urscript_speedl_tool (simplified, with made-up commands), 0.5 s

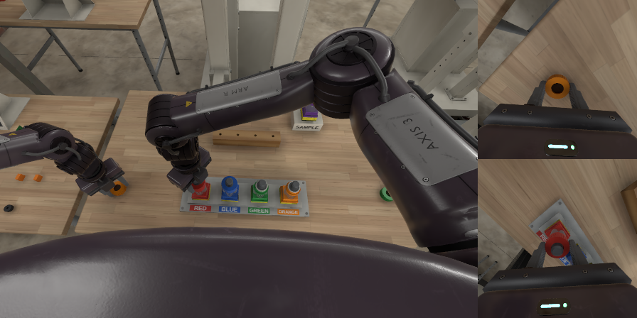R -121 581 234, 0 100 0, 57 0 82, 46. L -408 679 251, 0 100 0, 74 0 68, 45. Base. Head 2 62. Camera 694, 0 88 47, 100 0 0

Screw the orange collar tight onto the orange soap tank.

right: speedl(in_tool([0.000, -0.002, 0.001, 0.01, 0.00, 1.98]), a=5)
right: rq_move(181)
left: speedl(in_tool([0.000, 0.000, 0.000, 0.00, 0.00, 0.00]), a=5)
left: rq_move(181)
set_base([0.000, 0.000, 0.000])
set_head([0.00, 0.00])
